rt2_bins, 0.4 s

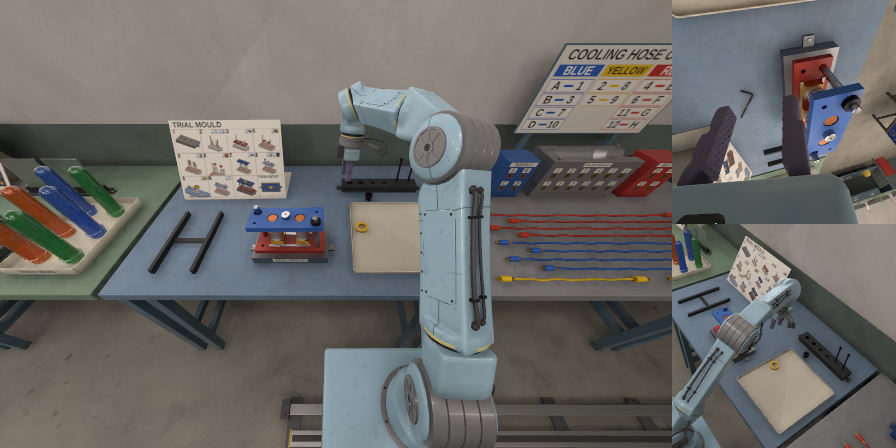R 586 149 221, -25 8 -97, -96 -17 23, 44. Base. Head 0 47. Camera 20 185 617, 68 0 -73, 0 -100 0

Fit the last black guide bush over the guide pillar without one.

0 171 104 110 107 109 36 98 128 128 128 128 128
